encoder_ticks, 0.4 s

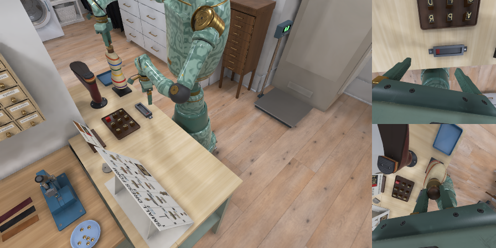R joints 89 48 -86 106 126 -113 -52, 441 -224 1155, 0 0 -100, -55 -84 0, 28. L joints 45 31 -75 116 85 -117 118, 328 102 960, 6 0 -100, 2 -100 0, 110. Torso joints 479. Base. Camera 480 1032 1722, -26 -62 -74, -92 39 0
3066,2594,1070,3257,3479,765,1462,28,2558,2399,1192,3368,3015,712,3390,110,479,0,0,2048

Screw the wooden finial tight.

3145,2596,966,3258,3477,845,2040,0,2558,2398,1191,3368,3015,711,3391,110,479,0,0,2048
